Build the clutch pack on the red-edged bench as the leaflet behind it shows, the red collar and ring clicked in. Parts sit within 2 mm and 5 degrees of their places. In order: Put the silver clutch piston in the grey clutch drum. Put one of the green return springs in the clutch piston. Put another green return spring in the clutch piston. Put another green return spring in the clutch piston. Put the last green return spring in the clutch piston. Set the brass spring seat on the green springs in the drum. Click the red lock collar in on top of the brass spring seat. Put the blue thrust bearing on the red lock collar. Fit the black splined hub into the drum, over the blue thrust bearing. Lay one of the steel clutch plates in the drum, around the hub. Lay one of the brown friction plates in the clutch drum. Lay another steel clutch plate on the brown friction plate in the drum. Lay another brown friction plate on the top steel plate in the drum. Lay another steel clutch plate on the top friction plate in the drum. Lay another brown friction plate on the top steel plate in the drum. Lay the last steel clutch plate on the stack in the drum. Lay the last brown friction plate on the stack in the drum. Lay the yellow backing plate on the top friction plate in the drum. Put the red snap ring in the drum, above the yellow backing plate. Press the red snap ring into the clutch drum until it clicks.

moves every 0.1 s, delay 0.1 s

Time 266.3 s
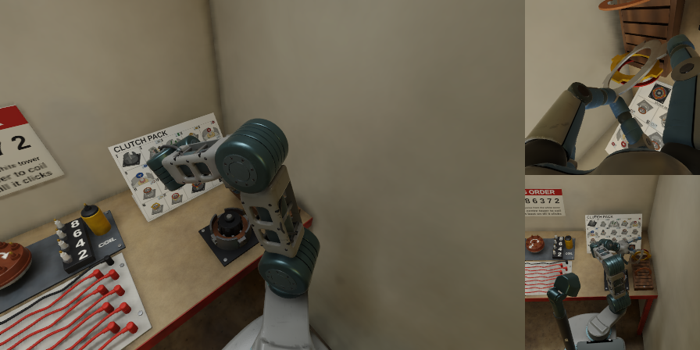C540 R478621411538561569407526528000t500493656i597500656m500508656r402500656e495555328

R490507477498486487500
R489508477498486487500
R489509477498487486500
R490510477497488485500
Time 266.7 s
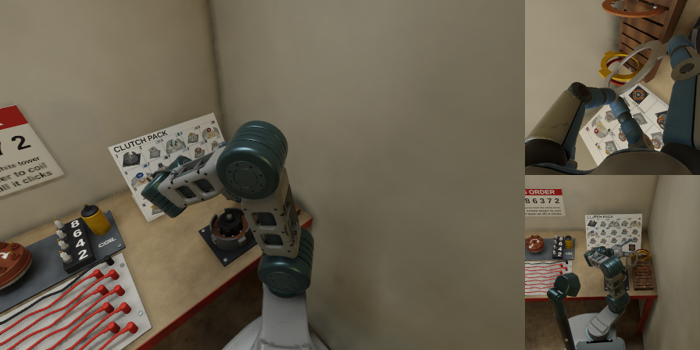C540 R473624402533556576410543507000t500493656i597500656m500508656r402500656e496554324

R490511477498489484500e488504494
R490511477499490484500
R491512477499490484500
R490513477499490483500
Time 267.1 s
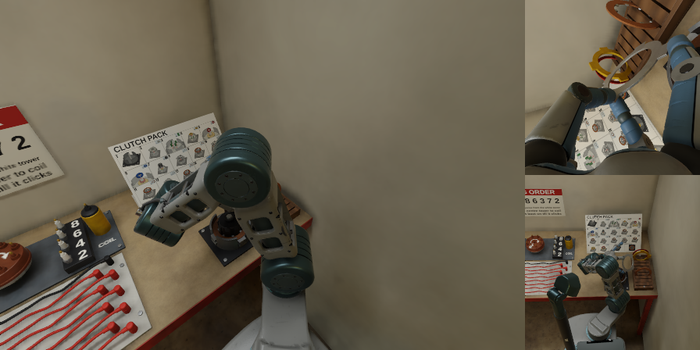C540 R469629392533551580423563492000t500493656i597500656m500508656r402500656e490555321

R491514477501491482500
R491514478502492482500
R491514478502493483500
R492515478503493483500
